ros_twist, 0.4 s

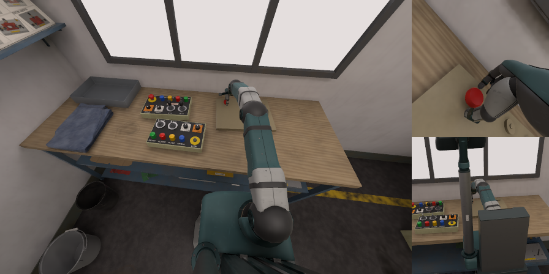R 837 97 49, 0 0 -100, 99 11 0, 32, tips 15 13 124, 15 78 126, 7 43 74. Base. Camera 12 179 747, 57 5 -82, 9 -100 0

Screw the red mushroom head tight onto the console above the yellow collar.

twist: {linear: {x: 0.000, y: 0.000, z: -0.004}, angular: {x: 0.00, y: 0.00, z: 0.00}}
gripper: {position: 0.023}
thumb: {thumb_x: 0.000, thumb_y: 0.013, thumb_z: 0.000}
index: {index_x: 0.000, index_y: -0.016, index_z: 0.000}
middle: {middle_x: 0.000, middle_y: 0.000, middle_z: 0.000}
cmd_vel: {linear: {x: 0.000, y: 0.000}, angular: {z: 0.000}}
